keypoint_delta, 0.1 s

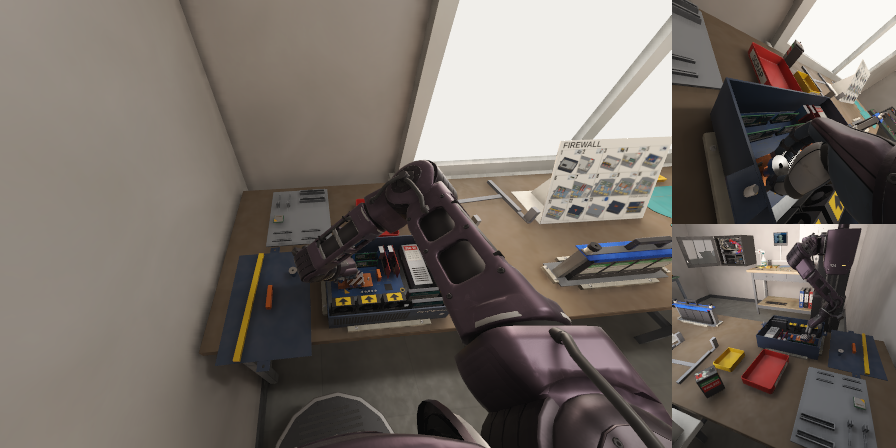R 14 603 339, 0 100 0, 77 0 63, 24, tips 13 21 105, 20 57 106, 5 57 106, -8 34 56, -18 33 50. Base. Head -12 48. Camera 665, 0 74 67, 100 0 0

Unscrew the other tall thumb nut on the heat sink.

R500500500514500512486500489t500502500i500494500m500495500r500500500l500500500 B500500500
